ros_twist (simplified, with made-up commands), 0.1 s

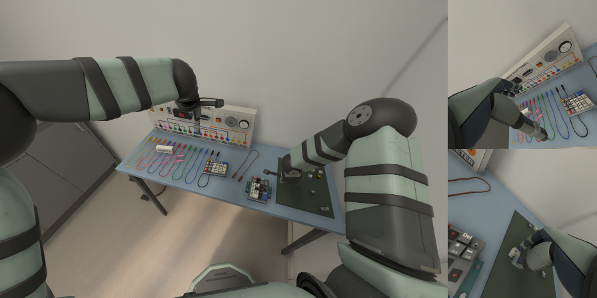R 469 -337 66, 1 1 -100, 74 -67 0, 5, tips 13 27 105, 13 52 106, 5 37 58, -8 35 51. L 571 26 361, 0 0 -100, -100 0 0, 81, tips 13 10 103, 18 -89 104, 3 -89 105, -11 -90 102. Base. Camera 134 -12 684, 67 -9 -73, -13 -99 0

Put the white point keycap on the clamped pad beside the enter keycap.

right_twist: {linear: {x: -0.101, y: 0.220, z: -0.003}, angular: {x: 0.00, y: -0.01, z: 0.62}}
right_gripper: {position: 0.000}
right_thumb: {thumb_x: 0.000, thumb_y: 0.000, thumb_z: 0.000}
right_index: {index_x: 0.000, index_y: 0.000, index_z: 0.000}
right_middle: {middle_x: 0.000, middle_y: 0.000, middle_z: 0.000}
right_ring: {ring_x: 0.000, ring_y: 0.000, ring_z: 0.000}
left_twist: {linear: {x: 0.000, y: 0.000, z: 0.000}, angular: {x: 0.00, y: 0.00, z: 0.00}}
left_gripper: {position: 0.081}
left_thumb: {thumb_x: 0.000, thumb_y: 0.000, thumb_z: 0.000}
left_index: {index_x: 0.000, index_y: 0.000, index_z: 0.000}
left_middle: {middle_x: 0.000, middle_y: 0.000, middle_z: 0.000}
left_ring: {ring_x: 0.000, ring_y: 0.000, ring_z: 0.000}
cmd_vel: {linear: {x: 0.000, y: 0.000}, angular: {z: 0.00}}
